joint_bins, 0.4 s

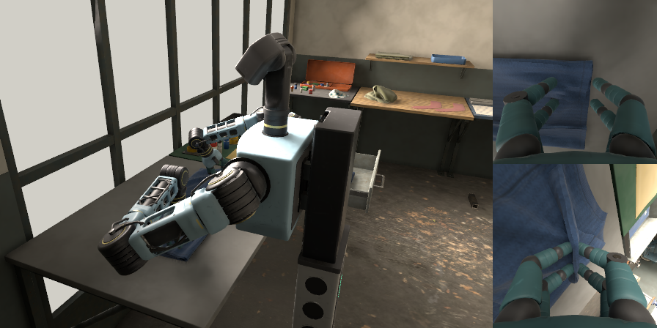R joints 72 65 -91 86 -114 101 -31, 415 -492 803, -32 -45 -83, -49 -67 56, 0, tips 19 -10 128, 19 6 127, -19 8 129, -19 -8 128. L joints 57 24 -78 115 62 -97 -3, 345 10 806, 0 -5 -100, -2 100 -5, 49, tips 19 33 131, 19 -33 131, -19 -33 131, -19 33 131. Torso joints 637. Base. Camera -192 886 1512, 31 -86 -40, -94 -35 3

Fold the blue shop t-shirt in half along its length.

127 111 120 113 117 144 131 0 128 128 128 128 128 128 128 128 128 128 128 128 128 128 128 128 128 128 128 113 128 128 128 128 128 128 128 128 128 128 128 128 128 128 128 128
